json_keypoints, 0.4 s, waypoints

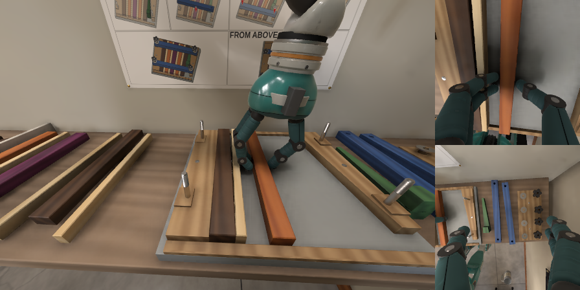R 435 -354 254, 25 3 -97, 10 -99 0, 126, tips 0 -75 146, 12 74 147, -12 74 147. L 412 -34 43, -1 9 -100, 11 -99 -9, 29, tips 0 23 146, 12 -23 147, -12 -23 147. Base. Head 9 33. Camera 196 14 210, 83 13 -55, 15 -99 0
{"right": {"points": [404.3, -357.3, 370.3, 427.4, -281.3, 254.5, 442.2, -426.6, 254.2], "thumb": [0.0, -75.0, 145.5], "index": [11.5, 73.7, 146.7], "middle": [-11.5, 73.7, 146.7]}, "left": {"points": [413.3, -44.9, 162.0, 414.8, -58.5, 40.3, 409.5, -10.0, 44.7], "thumb": [0.0, 23.1, 145.8], "index": [11.5, -23.0, 146.6], "middle": [-11.5, -23.0, 146.9]}, "base": [0.0, 0.0, 0.000], "head": [0.150, 0.580]}

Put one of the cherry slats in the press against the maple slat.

{"right": {"points": [404.2, -357.6, 370.2, 427.3, -281.5, 254.4, 442.2, -426.9, 254.0], "thumb": [0.0, -74.9, 145.6], "index": [11.5, 73.6, 146.8], "middle": [-11.5, 73.6, 146.8]}, "left": {"points": [412.6, -52.9, 163.0, 412.2, -49.2, 40.5, 406.9, -1.1, 52.1], "thumb": [0.0, 24.1, 145.8], "index": [11.5, -22.3, 146.5], "middle": [-11.5, -22.3, 146.8]}, "base": [0.0, 0.1, 0.000], "head": [0.149, 0.578]}
